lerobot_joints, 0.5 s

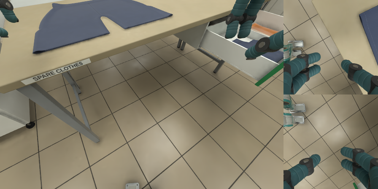R joints 120 62 -119 130 92 -53 84, 355 -167 334, 10 0 -100, 100 1 10, 34, tips 0 -26 146, 12 25 147, -12 25 147. L joints 101 78 -102 117 -87 64 57, 420 273 333, 10 -1 -100, 100 0 10, 34, tips 0 26 146, 12 -25 147, -12 -25 147. Torso joints 486. Base. Head 0 54. Camera 181 0 424, 58 0 -81, 0 -100 0
{"right_j1.pos": 120.3, "right_j2.pos": 62.5, "right_j3.pos": -119.0, "right_j4.pos": 129.8, "right_j5.pos": 91.7, "right_j6.pos": -53.0, "right_j7.pos": 83.6, "right_grip.pos": 27, "right_thumb_x.pos": 0.0, "right_thumb_y.pos": -26.1, "right_thumb_z.pos": 145.8, "right_index_x.pos": 11.5, "right_index_y.pos": 24.7, "right_index_z.pos": 146.7, "right_middle_x.pos": -11.5, "right_middle_y.pos": 25.1, "right_middle_z.pos": 146.5, "left_j1.pos": 101.5, "left_j2.pos": 78.5, "left_j3.pos": -102.5, "left_j4.pos": 116.9, "left_j5.pos": -86.7, "left_j6.pos": 63.9, "left_j7.pos": 57.0, "left_grip.pos": 27, "left_thumb_x.pos": 0.0, "left_thumb_y.pos": 26.3, "left_thumb_z.pos": 145.7, "left_index_x.pos": 11.5, "left_index_y.pos": -25.1, "left_index_z.pos": 146.5, "left_middle_x.pos": -11.5, "left_middle_y.pos": -24.9, "left_middle_z.pos": 146.7, "t1.pos": 486.1, "forward.pos": 0.0, "left.pos": 0.0, "turn_left.pos": 0.0, "pan.pos": 0.0, "tilt.pos": 54.3}

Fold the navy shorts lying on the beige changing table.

{"right_j1.pos": 120.3, "right_j2.pos": 62.6, "right_j3.pos": -119.0, "right_j4.pos": 129.8, "right_j5.pos": 91.7, "right_j6.pos": -53.0, "right_j7.pos": 83.6, "right_grip.pos": 27, "right_thumb_x.pos": 0.0, "right_thumb_y.pos": -26.1, "right_thumb_z.pos": 146.0, "right_index_x.pos": 11.5, "right_index_y.pos": 25.6, "right_index_z.pos": 146.9, "right_middle_x.pos": -11.5, "right_middle_y.pos": 25.5, "right_middle_z.pos": 146.8, "left_j1.pos": 101.5, "left_j2.pos": 78.4, "left_j3.pos": -102.5, "left_j4.pos": 116.9, "left_j5.pos": -86.7, "left_j6.pos": 63.9, "left_j7.pos": 57.1, "left_grip.pos": 27, "left_thumb_x.pos": 0.0, "left_thumb_y.pos": 26.6, "left_thumb_z.pos": 145.8, "left_index_x.pos": 11.5, "left_index_y.pos": -25.1, "left_index_z.pos": 147.0, "left_middle_x.pos": -11.5, "left_middle_y.pos": -25.3, "left_middle_z.pos": 147.1, "t1.pos": 486.1, "forward.pos": -31.5, "left.pos": 53.2, "turn_left.pos": 0.1, "pan.pos": 0.0, "tilt.pos": 54.1}
